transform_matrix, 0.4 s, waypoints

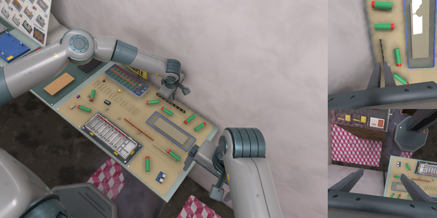R 419 -433 303, 0 0 -100, 0 100 0, 128. L 751 -107 45, 20 0 -98, -98 0 -20, 11. Base. Camera 174 -385 949, 47 25 -84, 60 -80 9
right matrix: -1.000 0.000 -0.002 0.419 0.000 1.000 0.002 -0.433 0.002 0.002 -1.000 0.303; gripper: 0.128
left matrix: 0.004 -0.979 0.203 0.751 -1.000 -0.005 -0.001 -0.107 0.002 -0.203 -0.979 0.045; gripper: 0.011
base: 0.000 0.000 0.000

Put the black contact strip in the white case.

right matrix: -1.000 0.000 -0.002 0.420 0.000 1.000 0.002 -0.433 0.002 0.002 -1.000 0.303
left matrix: 0.004 -0.979 0.206 0.751 -1.000 -0.005 -0.002 -0.106 0.003 -0.206 -0.979 0.029
